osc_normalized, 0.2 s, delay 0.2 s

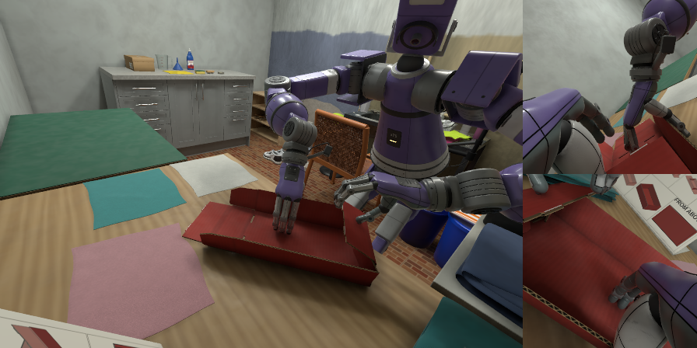R 552 38 20, -2 -2 -100, 75 66 -3, 83, tips 16 -2 124, 21 96 126, 4 96 126, -13 97 122. L 507 169 114, 39 -44 -81, -53 61 -59, 54, tips 14 -13 124, 21 -82 125, 4 -82 125, -12 -83 122. Base. Camera 934 393 406, -54 -70 -46, -81 57 8

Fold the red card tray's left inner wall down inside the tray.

[0.000, 0.000, 0.000, 0.000, 0.000, 0.000, -0.75, 0.000, 0.000, 0.000, 0.000, 0.000, 0.000, 0.000, 0.000, 0.000, 0.000, 0.000, 0.000, -0.074, 0.089, 0.045, -0.035, -0.033, 0.004, -0.21, 0.000, 0.000, 0.000, 0.000, 0.000, 0.000, 0.000, 0.000, 0.000, 0.000, 0.000, 0.000, 0.000, 0.000, 0.000]
